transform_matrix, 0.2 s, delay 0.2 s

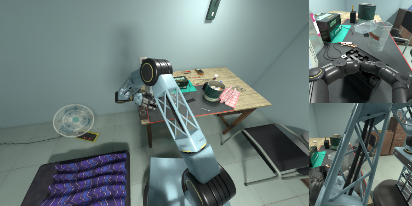R 666 242 844, 26 -93 -25, -96 -28 2, 1, tips 0 -14 158, 30 107 170, 0 10 160, -30 106 171. Base. Head 2 48. Camera 19 206 1498, 67 2 -74, 3 -100 0
matrix: 0.093 -0.961 0.262 0.666 -0.236 -0.277 -0.931 0.242 0.967 0.024 -0.253 0.844; gripper: 0.001; thumb: 0.000 -0.014 0.158; index: 0.030 0.107 0.170; middle: 0.000 0.010 0.160; ring: -0.030 0.106 0.171
base: 0.000 0.000 0.000
head: 0.034 0.839

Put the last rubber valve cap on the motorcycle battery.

matrix: 0.093 -0.961 0.262 0.666 -0.236 -0.277 -0.932 0.242 0.967 0.025 -0.252 0.844; gripper: 0.006; thumb: 0.000 -0.016 0.158; index: 0.030 0.109 0.170; middle: 0.000 0.013 0.160
head: 0.035 0.839
